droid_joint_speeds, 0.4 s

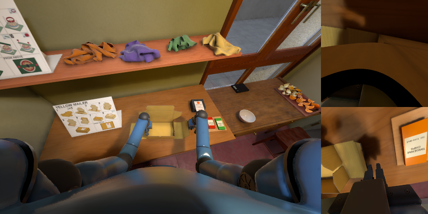R joints 9 5 87 7 -93 -9, 460 -252 59, 0 12 -99, 0 -99 -12, 12. L joints -15 8 75 0 -84 15, 466 115 15, 0 0 -100, 0 -100 0, 6. Torso joints 819. Base. Head 0 56. Camera 98 0 913, 56 0 -83, 0 -100 0

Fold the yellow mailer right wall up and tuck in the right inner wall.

[0.13, 0.05, -0.19, 0.54, -0.01, -0.13, 0.87, 0.00, 0.00, 0.00, 0.00, 0.00, 0.00, 1.00, 0.000, 0.000, 0.000, 0.000, 0.00, 0.00]
